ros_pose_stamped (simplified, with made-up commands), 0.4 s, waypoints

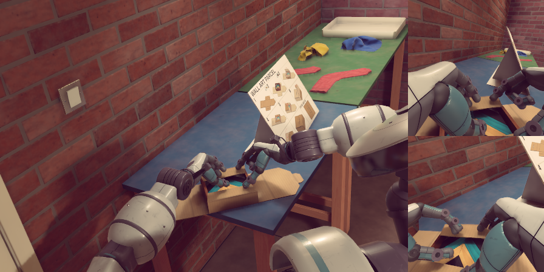R 816 112 65, 6 72 -70, 100 -5 3, 57, tips 25 6 154, 22 112 155, 8 55 93. L 830 183 67, 18 -67 -72, -96 2 -26, 37, tips 21 -29 153, 30 -87 155, 6 -87 154. Base. Camera -302 390 847, 87 -13 -47, -22 -97 -13
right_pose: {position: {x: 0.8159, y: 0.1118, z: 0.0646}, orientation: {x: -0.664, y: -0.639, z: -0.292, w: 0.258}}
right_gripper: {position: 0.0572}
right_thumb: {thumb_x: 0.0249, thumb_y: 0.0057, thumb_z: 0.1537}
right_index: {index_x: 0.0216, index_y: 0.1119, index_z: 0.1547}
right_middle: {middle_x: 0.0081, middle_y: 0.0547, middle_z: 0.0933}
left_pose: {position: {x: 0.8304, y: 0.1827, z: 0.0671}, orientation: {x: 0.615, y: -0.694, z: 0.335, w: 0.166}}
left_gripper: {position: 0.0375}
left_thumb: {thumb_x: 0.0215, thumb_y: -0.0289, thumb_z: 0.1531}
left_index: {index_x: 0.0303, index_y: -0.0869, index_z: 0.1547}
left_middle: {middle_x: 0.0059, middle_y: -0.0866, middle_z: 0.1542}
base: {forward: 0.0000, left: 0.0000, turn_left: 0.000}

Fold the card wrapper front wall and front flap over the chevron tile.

right_pose: {position: {x: 0.8186, y: 0.1113, z: 0.0537}, orientation: {x: -0.661, y: -0.645, z: -0.293, w: 0.247}}
right_gripper: {position: 0.0538}
right_thumb: {thumb_x: 0.0058, thumb_y: 0.0087, thumb_z: 0.1517}
right_index: {index_x: 0.0216, index_y: 0.1127, index_z: 0.1547}
right_middle: {middle_x: 0.0081, middle_y: 0.0543, middle_z: 0.0932}
left_pose: {position: {x: 0.8328, y: 0.1841, z: 0.0615}, orientation: {x: 0.623, y: -0.690, z: 0.322, w: 0.177}}
left_gripper: {position: 0.0324}
left_thumb: {thumb_x: 0.0214, thumb_y: -0.0291, thumb_z: 0.1531}
left_index: {index_x: 0.0303, index_y: -0.0870, index_z: 0.1547}
left_middle: {middle_x: 0.0047, middle_y: -0.0769, middle_z: 0.1517}
base: {forward: -0.0003, left: -0.0002, turn_left: 0.000}
